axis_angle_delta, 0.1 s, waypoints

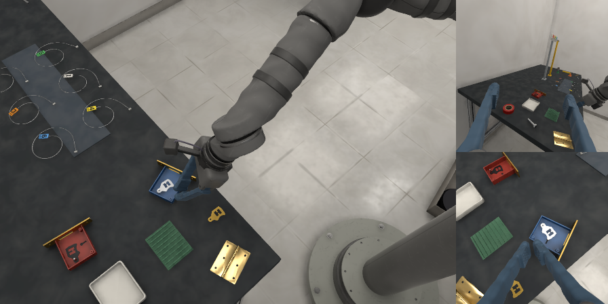R 722 26 50, 48 16 -86, 31 -95 0, 6. L 506 362 273, 97 -24 -7, -24 -97 -1, 124. Camera 582 325 799, 6 -48 -87, -99 -12 0

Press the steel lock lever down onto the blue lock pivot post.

right position: 2.6 -0.9 -0.1; rotation: 0.12 -0.25 0.96 12.0; gripper: 0.8
left position: 0.0 0.0 0.0
